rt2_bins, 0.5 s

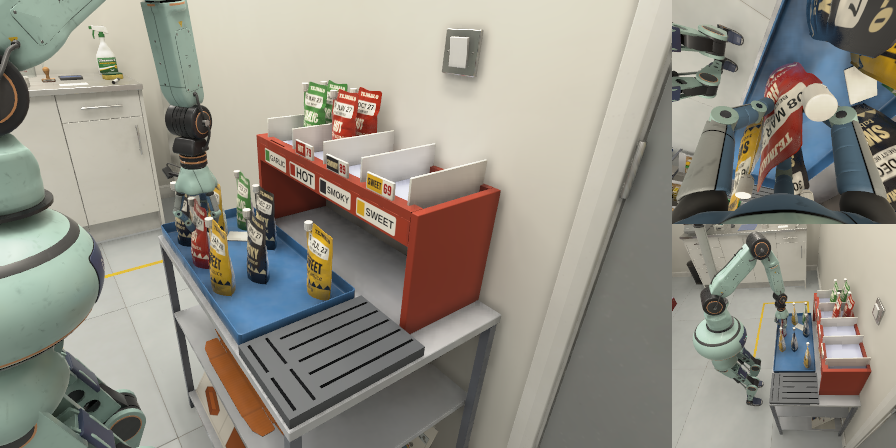R 330 171 111, -1 2 -100, 100 -4 -1, 30, tips 0 -21 148, 20 11 148, -21 12 148. Base. Camera 57 -773 571, 52 73 -44, 82 -58 2

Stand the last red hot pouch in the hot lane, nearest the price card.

0 129 128 149 128 128 128 244 128 135 125 121 124 123 137 123 125 128 128 128
